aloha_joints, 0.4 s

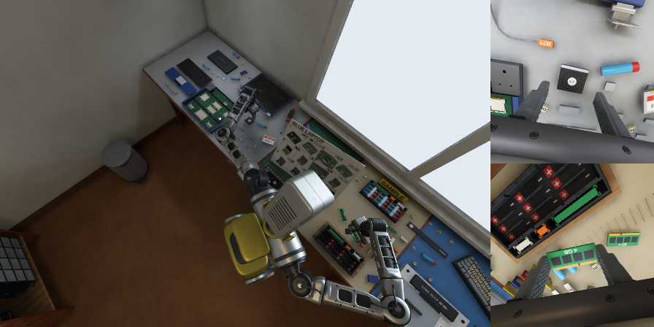R joints 108 39 -110 108 101 -79 -113, 417 -148 97, 0 0 -100, 3 100 0, 67. L joints 128 107 -112 68 75 -100 -21, 211 704 73, 0 0 -100, 29 -96 0, 65. Torso joints 295. Base. Camera -107 -108 1268, 13 39 -91, 93 -36 -2
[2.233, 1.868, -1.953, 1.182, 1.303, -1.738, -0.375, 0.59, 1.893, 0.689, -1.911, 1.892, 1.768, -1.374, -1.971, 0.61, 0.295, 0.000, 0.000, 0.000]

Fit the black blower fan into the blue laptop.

[2.231, 1.872, -1.972, 1.181, 1.310, -1.717, -0.374, 0.59, 1.894, 0.695, -1.909, 1.900, 1.767, -1.377, -1.988, 0.51, 0.295, 0.000, 0.000, 0.000]
